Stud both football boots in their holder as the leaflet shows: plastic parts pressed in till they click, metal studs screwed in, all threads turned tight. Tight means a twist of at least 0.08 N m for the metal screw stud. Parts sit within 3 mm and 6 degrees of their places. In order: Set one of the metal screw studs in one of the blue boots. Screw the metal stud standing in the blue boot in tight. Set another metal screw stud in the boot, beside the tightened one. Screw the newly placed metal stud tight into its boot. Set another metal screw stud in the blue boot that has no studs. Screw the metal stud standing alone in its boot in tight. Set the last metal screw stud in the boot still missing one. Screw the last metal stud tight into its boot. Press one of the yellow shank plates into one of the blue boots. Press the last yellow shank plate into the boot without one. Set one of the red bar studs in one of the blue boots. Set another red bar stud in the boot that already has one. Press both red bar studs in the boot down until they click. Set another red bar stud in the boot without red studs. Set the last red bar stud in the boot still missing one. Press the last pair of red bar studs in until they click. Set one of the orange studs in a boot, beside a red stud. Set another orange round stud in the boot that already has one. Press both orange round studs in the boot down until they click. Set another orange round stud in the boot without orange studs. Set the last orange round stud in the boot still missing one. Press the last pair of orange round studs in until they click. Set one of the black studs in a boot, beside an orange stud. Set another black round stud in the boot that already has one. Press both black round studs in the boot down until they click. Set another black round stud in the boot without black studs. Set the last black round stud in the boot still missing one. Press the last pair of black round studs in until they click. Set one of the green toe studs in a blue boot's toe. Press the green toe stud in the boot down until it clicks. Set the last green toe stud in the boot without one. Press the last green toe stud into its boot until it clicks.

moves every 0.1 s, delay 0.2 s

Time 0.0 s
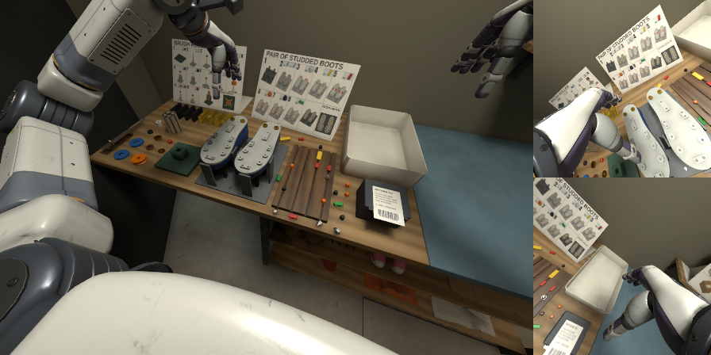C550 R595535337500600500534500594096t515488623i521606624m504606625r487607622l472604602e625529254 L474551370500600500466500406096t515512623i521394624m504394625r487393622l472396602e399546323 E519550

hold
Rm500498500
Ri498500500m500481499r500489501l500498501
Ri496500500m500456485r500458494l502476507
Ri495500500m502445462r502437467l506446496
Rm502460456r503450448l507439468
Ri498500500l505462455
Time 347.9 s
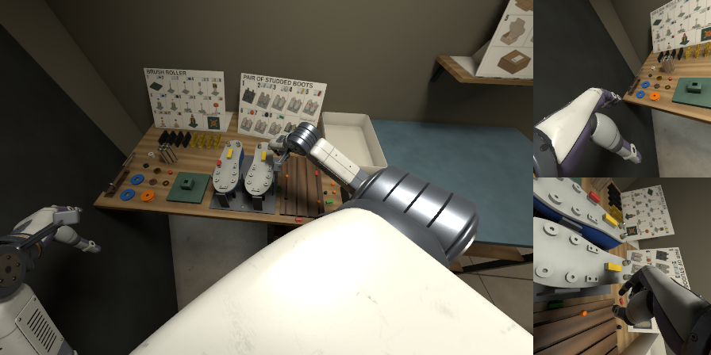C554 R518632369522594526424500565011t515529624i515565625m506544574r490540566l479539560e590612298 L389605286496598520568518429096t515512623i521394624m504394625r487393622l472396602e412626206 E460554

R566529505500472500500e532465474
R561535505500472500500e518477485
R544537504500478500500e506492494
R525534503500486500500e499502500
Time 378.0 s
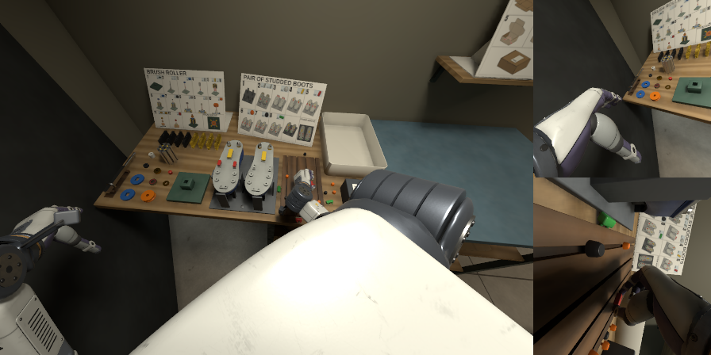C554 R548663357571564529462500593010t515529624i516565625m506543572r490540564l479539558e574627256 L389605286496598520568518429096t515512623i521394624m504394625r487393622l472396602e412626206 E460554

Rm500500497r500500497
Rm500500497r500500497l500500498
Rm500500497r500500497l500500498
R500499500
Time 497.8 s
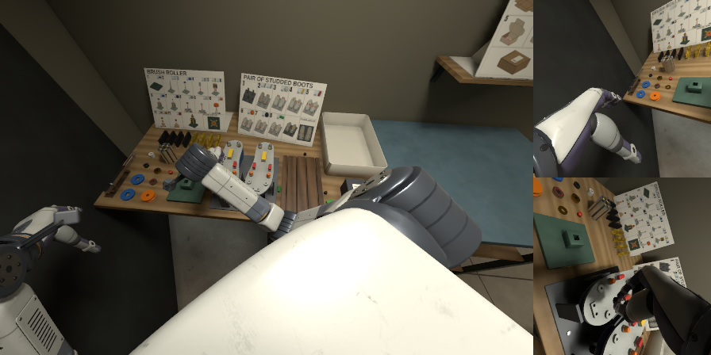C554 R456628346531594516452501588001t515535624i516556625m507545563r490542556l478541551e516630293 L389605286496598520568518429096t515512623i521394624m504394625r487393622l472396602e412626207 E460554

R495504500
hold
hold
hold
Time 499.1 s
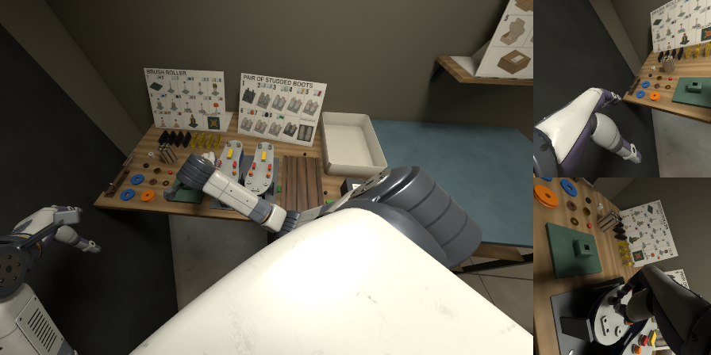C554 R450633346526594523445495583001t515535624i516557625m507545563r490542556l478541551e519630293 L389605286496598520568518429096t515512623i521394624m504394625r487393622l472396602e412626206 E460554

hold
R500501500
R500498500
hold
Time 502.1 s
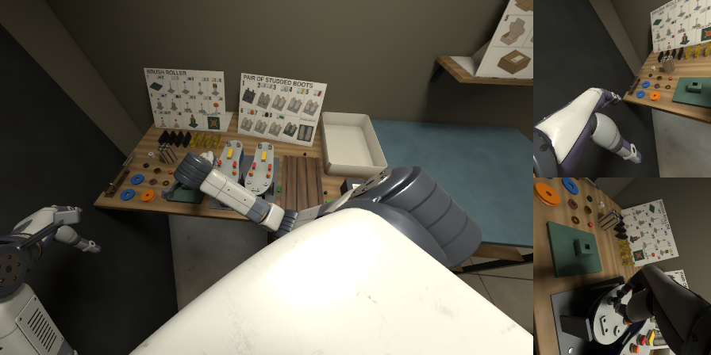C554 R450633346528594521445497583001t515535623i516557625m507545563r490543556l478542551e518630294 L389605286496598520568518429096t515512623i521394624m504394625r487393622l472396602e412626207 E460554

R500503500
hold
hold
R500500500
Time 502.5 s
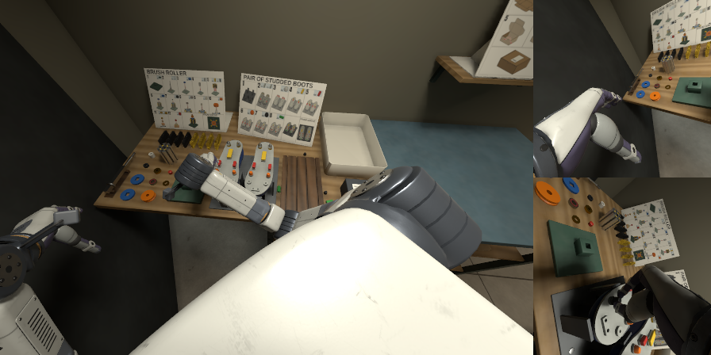C554 R450634347528593522445497583001t515535623i516557625m507545563r490543556l478542551e518630294 L389605286496598520568518429096t515512623i521394624m504394625r487393622l472396602e412626207 E460554

R501498500
hold
hold
hold
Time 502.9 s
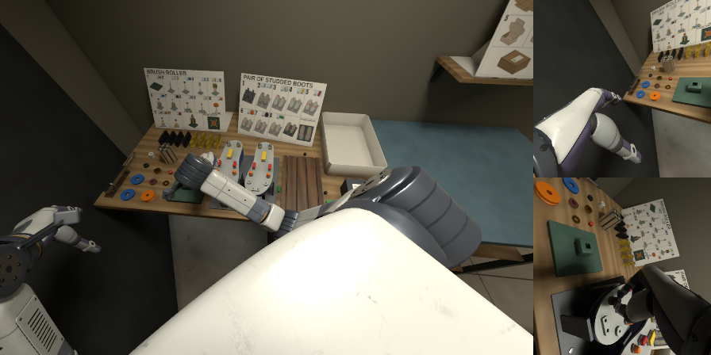C554 R451633346528593521445498583001t515535623i516557625m507545563r490543556l478542551e518630293 L389605286496598520568518429096t515512623i521394624m504394625r487393622l472396602e412626206 E460554

R499499500
R499498500501500501500
R499497499
R499497499501501501500
R499499499
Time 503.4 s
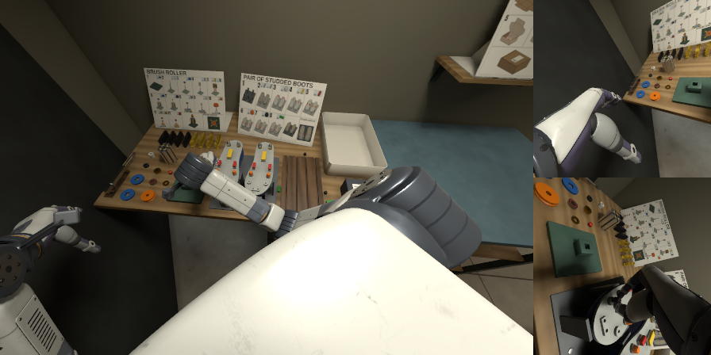C554 R450633346528594522445497583001t515535623i516557625m507545563r490543556l478542551e518630293 L389605286496598520568518429096t515512623i521394624m504394625r487393622l472396602e412626207 E460554

R499502500
R500505500
R500505500
R501505500
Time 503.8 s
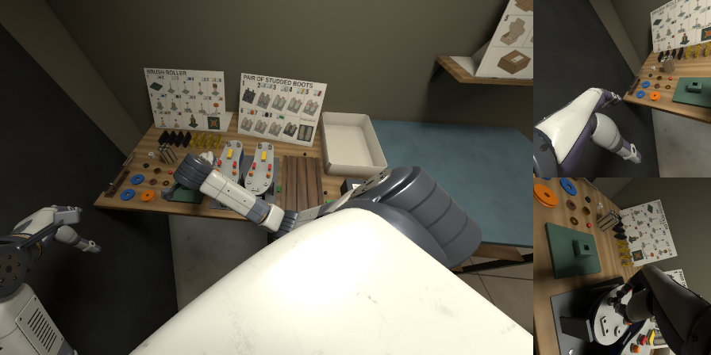C554 R450633346527594522446496584001t515535623i516557625m507545563r490543556l478542551e518630293 L389605286496598520568518429096t515512623i521394624m504394625r487393622l472396602e412626207 E460554

hold
hold
hold
Rt501506498i501493498
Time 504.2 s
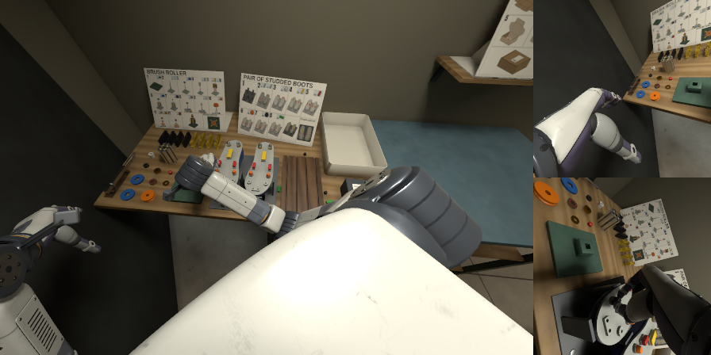C554 R450634346527594522446496584001t516535623i516557625m507545563r490543556l478542551e519630293 L389605286496598520568518429096t515512623i521394624m504394625r487393622l472396602e412626207 E460554

Rt500502499i500498499
Rt500499500i500501500
Rt500497500i500503500
Rt500495500i499505500
Rt500493500i499508500m500498503r500498503l501498503
Rt500495501i499506500m500499503r500497504l500499503
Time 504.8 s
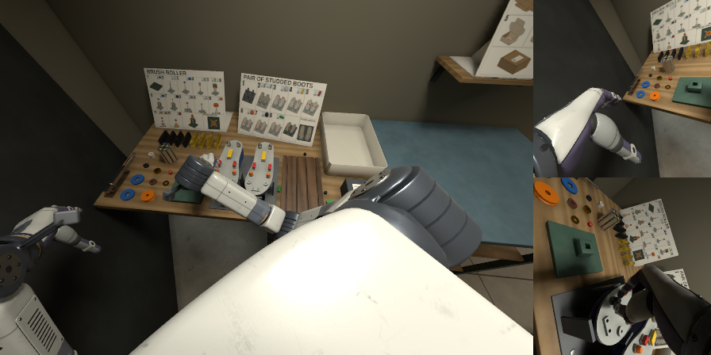C554 R450634346527594522446496584004t515533624i516559625m507545563r490543556l478542551e519630293 L389605286496598520568518429096t515512623i521394624m504394625r487393622l472396602e412626207 E460554

Rm500499507r500498506l500499504
hold
Rl501498504
R500499500m500500502r500500502
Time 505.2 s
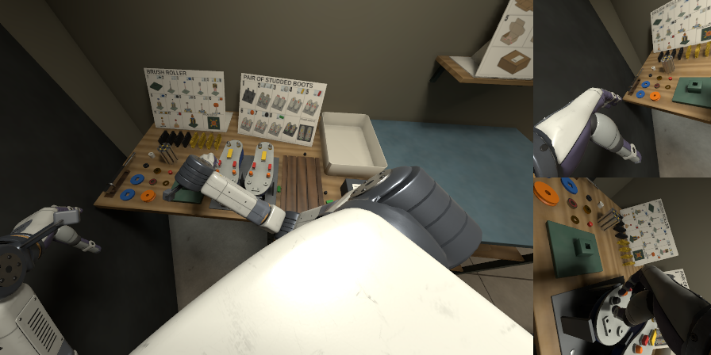C554 R450634346527594522446496584013t515527624i515566625m507544567r490540560l478541554e519630293 L389605286496598520568518429096t515512623i521394624m504394625r487393622l472396602e412626207 E460554

R500494500m500500502r500500502l501499503
R501487501r500500502
R505481504m499500502r500500502
R512478508m499500502
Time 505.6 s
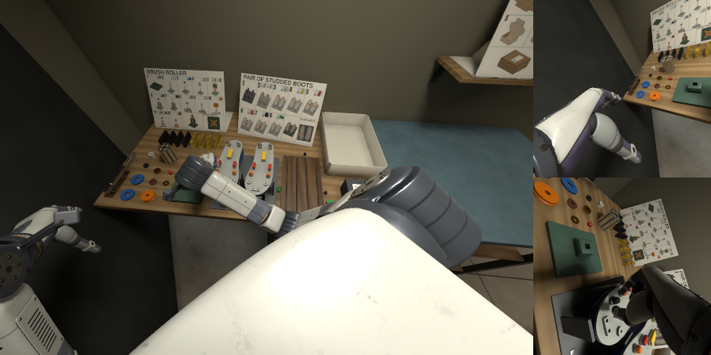C554 R450633346527594522446496584013t515527624i515567625m507543571r490540564l479539559e518630293 L389605286496598520568518429096t515512623i521394624m504394625r487393622l472396602e412626206 E460554

R527479515500499500500m500500502
R541483521499499500500
R555490524499498500500m500501501e541502518
R562497523e553502516
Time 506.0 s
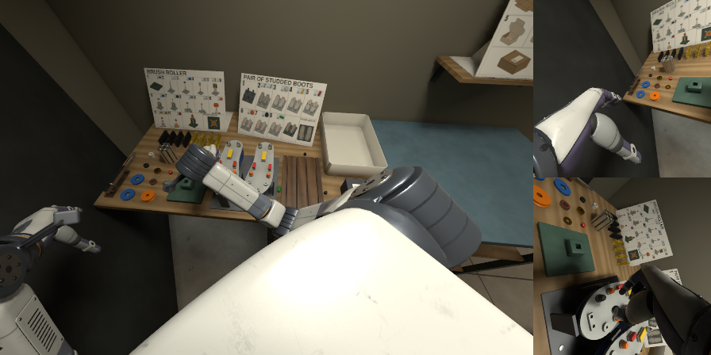C554 R455625349527594523445496584013t515527624i515567625m506543573r490540566l479539559e519629296 L389605286496598520568518429096t515512623i521394624m504394625r487393622l472396602e412626207 E460554

R565505519499498500500e560503505
R566510514e561502492
R565514508499498499500
R566516503
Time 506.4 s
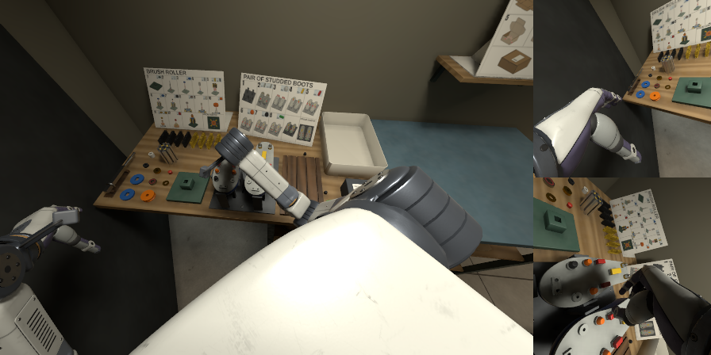C554 R478624358526594522443497582013t515527624i515567625m506544574r490540566l479539559e537630301 L389605286496598520568518429096t515512623i521394624m504394625r487393622l472396602e412626206 E460554

R565519497500499499500
R564521492500499500500
R562523486499498500500
R561524481
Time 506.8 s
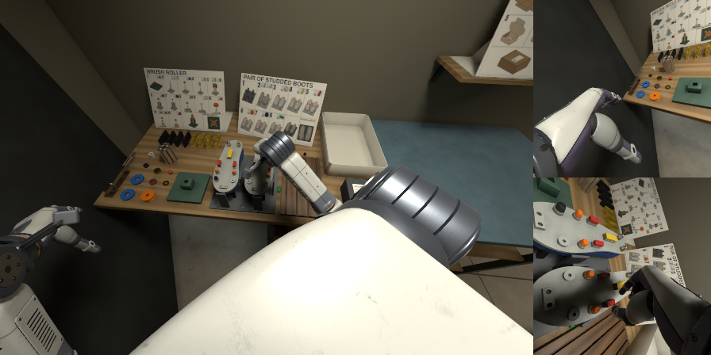C554 R504630359527594522442498581013t515527624i515567625m506544574r490540566l479539559e562630291 L389605286496598520568518429096t515512623i521394624m504394625r487393622l472396602e412626207 E460554

R559525475499499499500
R556526471500499499500
R553526466500498499500
R550527462
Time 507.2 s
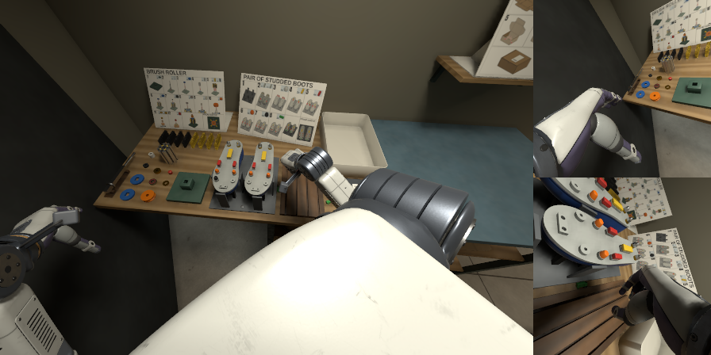C554 R527639352526594521440498580013t515527624i515567625m506544574r490540566l479539559e585622269 L389605286496598520568518429096t515512623i521394624m504394625r487393622l472396602e412626207 E460554

R547527459499499500500
R543528458499499500500
R533524463
R522519472500499499500
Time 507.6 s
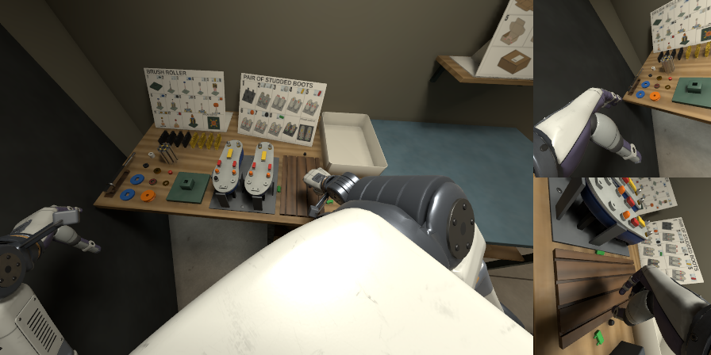C554 R547649338526594522438499579013t515527624i515567625m506544574r490540566l479539559e597606242 L389605286496598520568518429096t515512623i521394624m504394625r487393622l472396602e412626207 E460554

R510511485
R503505495
hold
hold
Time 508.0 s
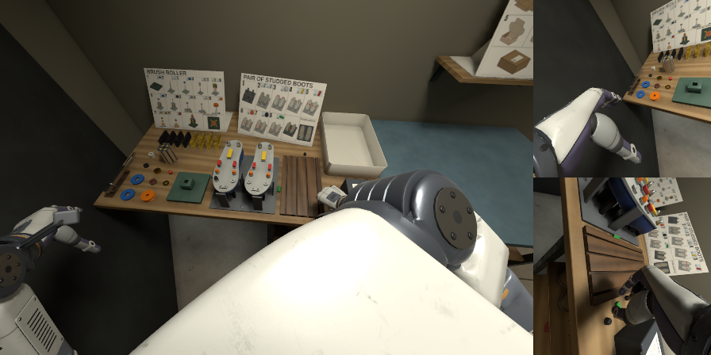C554 R557657326526594522437500578013t515527624i515567625m506544574r490540566l479539559e599594228 L389605286496598520568518429096t515512623i521394624m504394625r487393622l472396602e412626207 E460554

hold
R510500499
R520502498e509484497
R526507496e507483495
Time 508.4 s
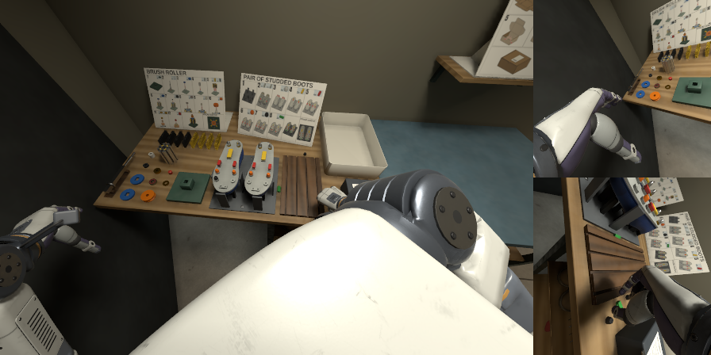C554 R557657326526594522437500578013t515527624i515567625m506544574r490540566l479539559e599594227 L389605286496598520568518429096t515512623i521394624m504394625r487393622l472396602e412626207 E460554

R524512496e504488495
R516515497e500496498
R508516499e499502501
R502515500e497506502
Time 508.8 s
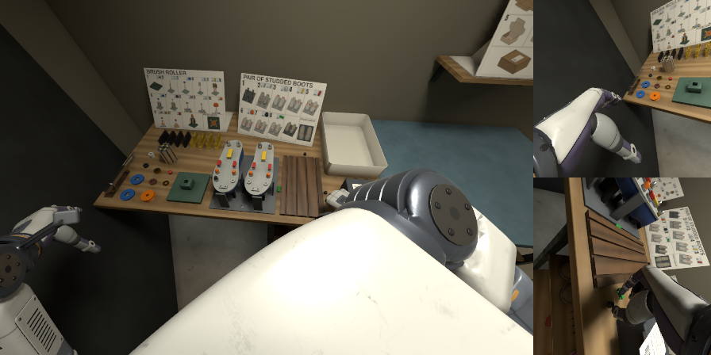C554 R566660324526594521437500578013t515527624i515567625m506544574r490540566l479539559e601588226 L389605286496598520568518429096t515512623i521394624m504394625r487393622l472396602e412626207 E460554

R500512500e497506501
Re498504501
R500502500
hold
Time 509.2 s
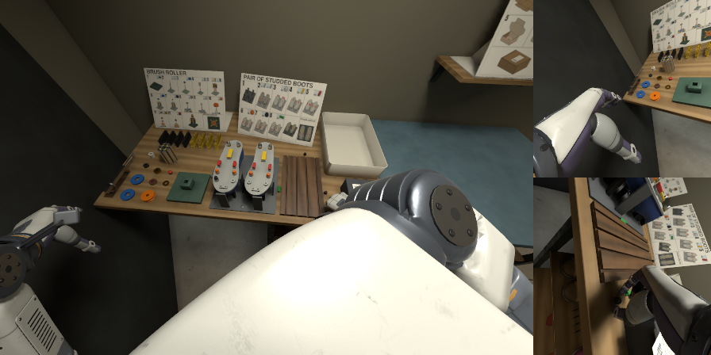C554 R567666324526594522437500578013t515527624i515567625m506544574r490540566l479539559e601589226 L389605286496598520568518429096t515512623i521394624m504394625r487393622l472396602e412626206 E460554

hold
Rt500505500i500496500
hold
Rt500505500i501495500
Rt500505500i501495500
Rt500505500
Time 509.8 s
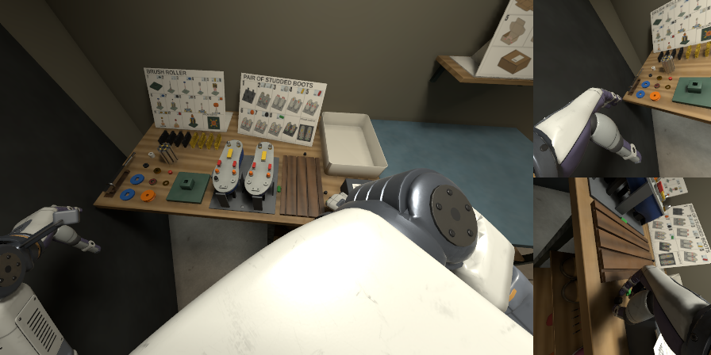C554 R567666324527594522437500578008t515531625i515564625m506544574r490540566l479539559e601590226 L389605286496598520568518429096t515512623i521394624m504394625r487393622l472396602e412626207 E460554

Rt500505500i500496500
Rt500501500i500499500
Rt500505498i500494498m500500499r500500499l500500499
Rt501509496i502490496m500500497r500500497l500500497
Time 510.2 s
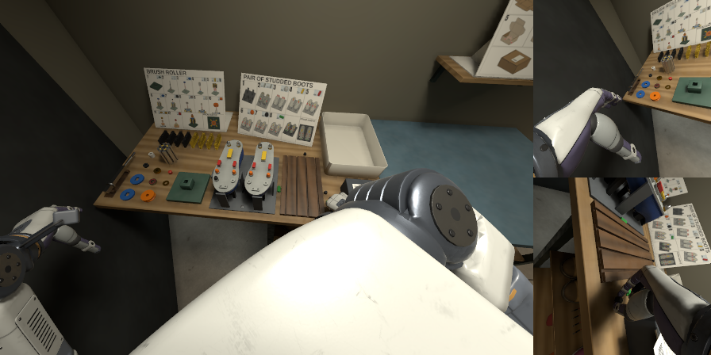C554 R567665324527594522437500578002t515535625i516560626m506544574r490540566l479539559e601590226 L389605286496598520568518429096t515512623i521394624m504394625r487393622l472396602e412626207 E460554

Rt501510497l501500497
Rt501511497m500500497r500500497
Rm500500497r500500497l501501498
Rt501510497m500500497l501501498
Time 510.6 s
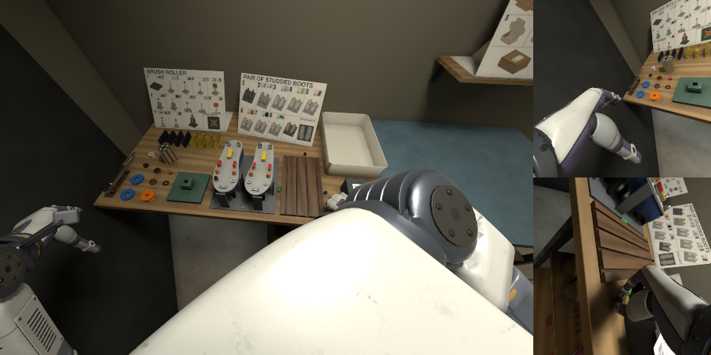C554 R567666324527594522437500578001t515535624i516558625m506544572r490540563l479539557e601590226 L389605286496598520568518429096t515512623i521394624m504394625r487393622l472396602e412626207 E460554

Ri501491497m500500497r500500497l500500498
Rm500500497l500500498
R500499500m500500497r500501497l500500498
R499494501
R498488504m500500497r500501498l500501498e501499501
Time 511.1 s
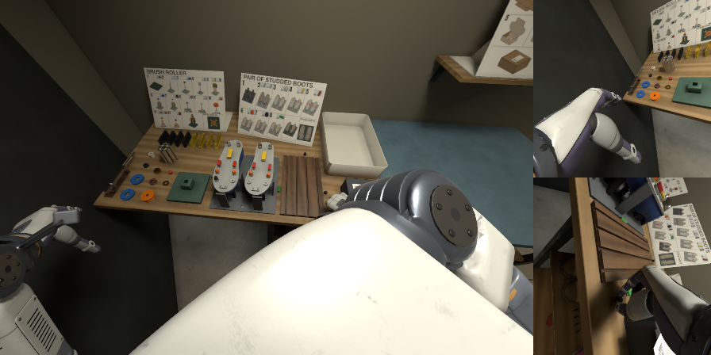C554 R567666324527594522437500578001t515536624i516559625m506544567r490540559l479540553e601590226 L389605286496598520568518429096t515512623i521394624m504394625r487393622l472396602e412626207 E460554

R494483511e496509503
R489481520e494519510
R480478529m500501499r500501499l500501499e495528522
R473474535e497532536
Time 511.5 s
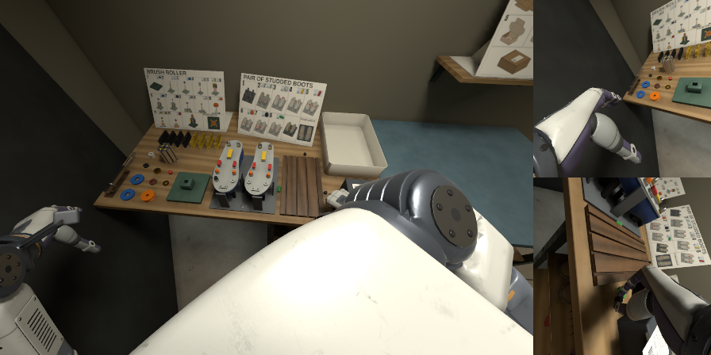C554 R565660328526594522437500578001t515536624i516559625m506544563r490541557l478541551e600593228 L389605286496598520568518429096t515512623i521394624m504394625r487393622l472396602e412626207 E460554

R468472537e496535545
R464472535r499502499e493535550
R460473532
R457474529500500499500
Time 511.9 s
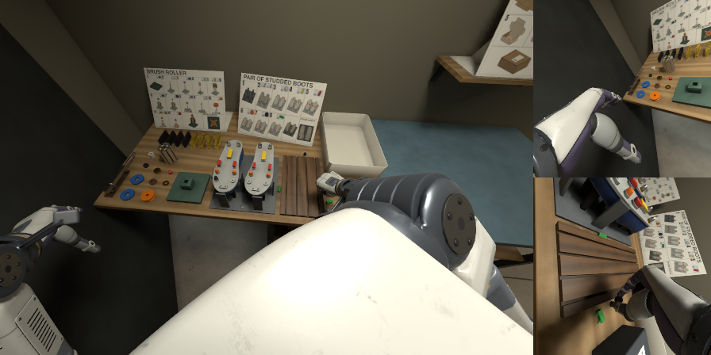C554 R555651340526594521437500578001t515536624i516559625m506545563r490542556l478542551e599602238 L389605286496598520568518429096t515512623i521394624m504394625r487393622l472396602e412626207 E460554

R454474525
R452475522
R451476518
R449477514
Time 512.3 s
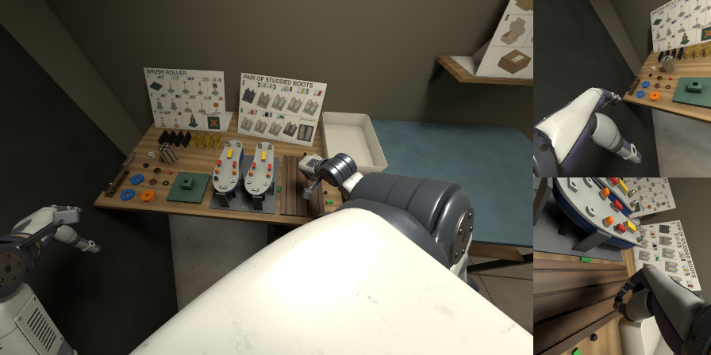C554 R538640351527594521437500578001t515536624i516559625m506545563r490543555l478542551e594615260 L389605286496598520568518429096t515512623i521394624m504394625r487393622l472396602e412626207 E460554

R447478509
R446479505499500500500
R445481501
R445483498
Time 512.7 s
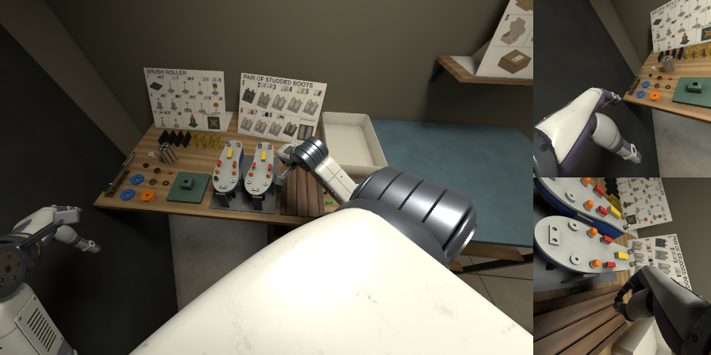C554 R518632357527594521437501578001t515536624i516559625m506545563r490543555l478542551e582623283 L389605286496598520568518429096t515512623i521394624m504394625r487393622l472396602e411626207 E460554

R444486493500500500500
R444488490
R444492486
R445495483
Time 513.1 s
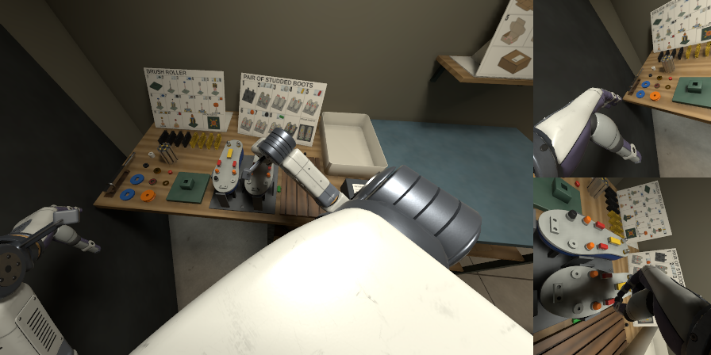C554 R497625355528594521437501578001t515536624i516559625m506545563r490543555l478542551e562627299 L389605286496598520568518429096t515512623i521394624m504394625r487393622l472396602e412626207 E460554

R446502479
R450509478
R462518482
R475522487
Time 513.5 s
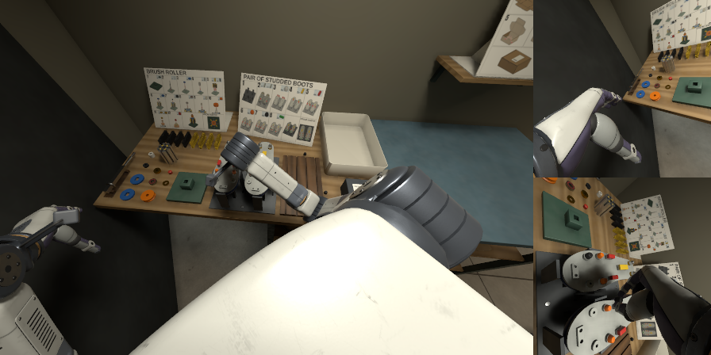C554 R475624349528594521437501578001t515536624i516559625m506545563r490543555l478542551e542628304 L389605286496598520568518429096t515512623i521394624m504394625r487393622l472396602e412626207 E460554

R489517493
hold
hold
hold
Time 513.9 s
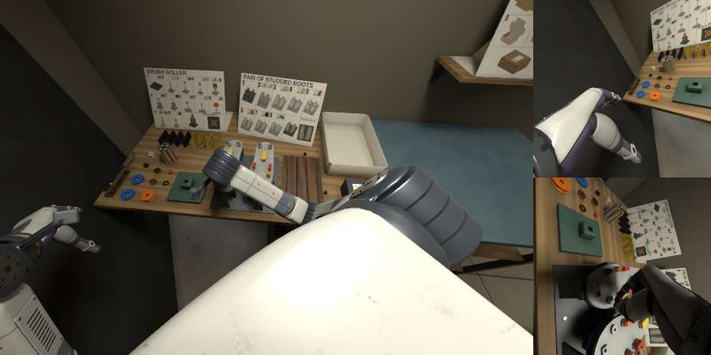C554 R466631344528594521437501578001t515536624i516559625m506545563r490543555l478542551e535630300 L389605286496598520568518429096t515512623i521394624m504394625r487393622l472396602e412626207 E460554

hold
R500501500501501500500
R501504500503501501500
R501506499504501502500
R501506499503500502500
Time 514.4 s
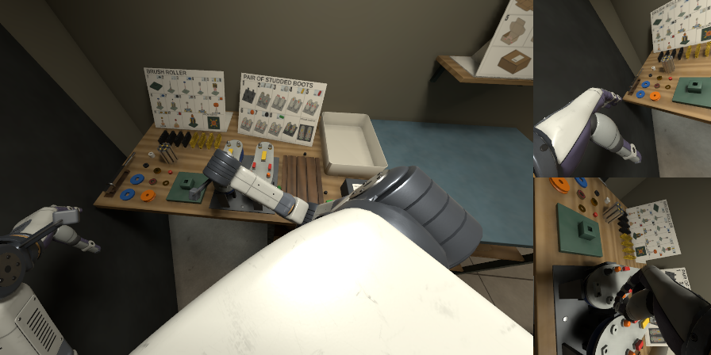C554 R466631344528594521438500578001t515536624i516559625m506545563r490543555l478542551e536630300 L389605286496598520568518429096t515512623i521394624m504394625r487393622l472396602e412626207 E460554

R500505500
R500505500
R500505500
hold
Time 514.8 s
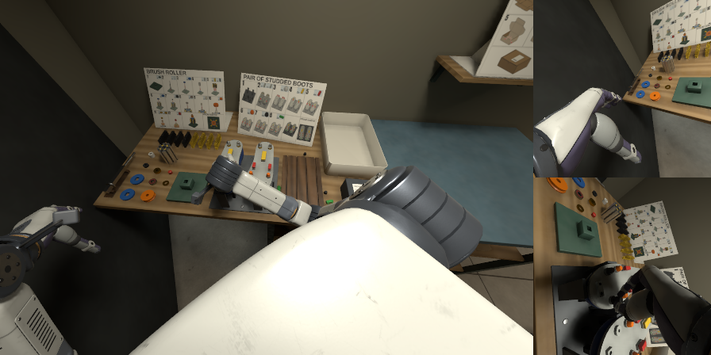C554 R466634344526593524438497578001t515536624i516559625m506545563r490543555l478542551e538631298 L389605286496598520568518429096t515512623i521394624m504394625r487393622l472396602e412626207 E460554

R500503500
hold
R500502501500500500500
hold
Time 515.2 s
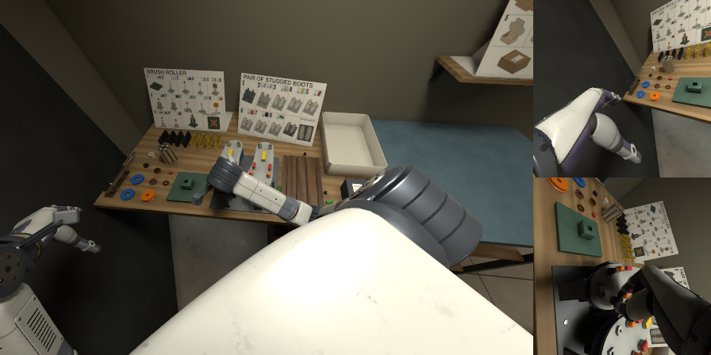C554 R466634344526593525438496578001t515536624i516559625m506545563r490543555l478542551e539631298 L389605286496598520568518429096t515512623i521394624m504394625r487393622l472396602e412626207 E460554

Rt503510497i501491498
R500499500
R500497500
hold
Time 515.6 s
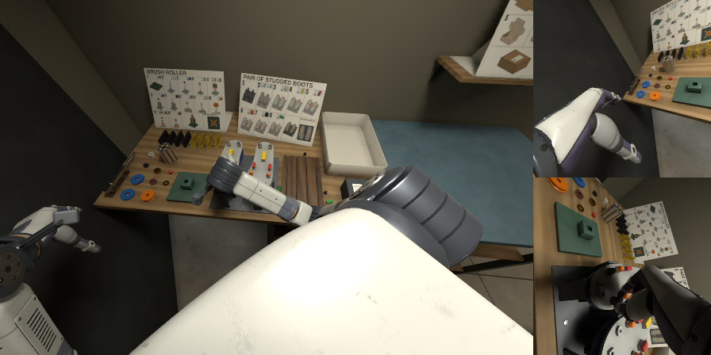C554 R466634344526593525438496578001t515536624i516559625m506545563r490543555l478542551e539631298 L389605286496598520568518429096t515512623i521394624m504394625r487393622l472396602e412626207 E460554

hold
hold
hold
R501498499500500501500
R501497499501500502500t500509497
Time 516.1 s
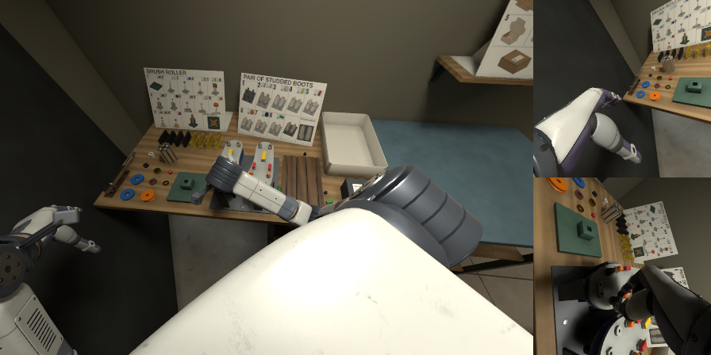C554 R466633344526593525438496578001t517536624i516559626m506545563r490543555l478542551e538631298 L389605286496598520568518429096t515512623i521394624m504394625r487393622l472396602e412626207 E460554

hold
R500500500500500501500
R500503500
R500505500
